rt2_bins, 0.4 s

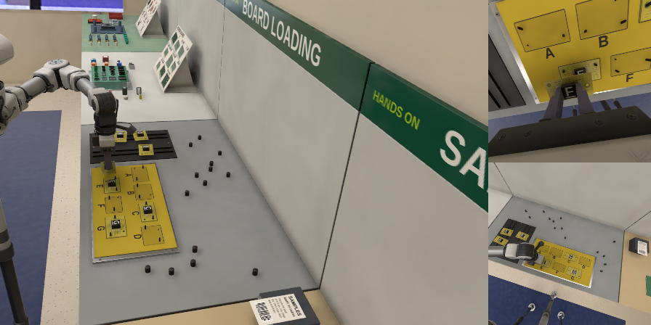R 474 -264 933, 0 1 -100, -68 -74 -1, 25. Base. Camera -517 -1285 1729, 78 39 -48, 49 -87 9

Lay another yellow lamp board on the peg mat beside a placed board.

0 80 71 124 127 127 126 255 128 128 128
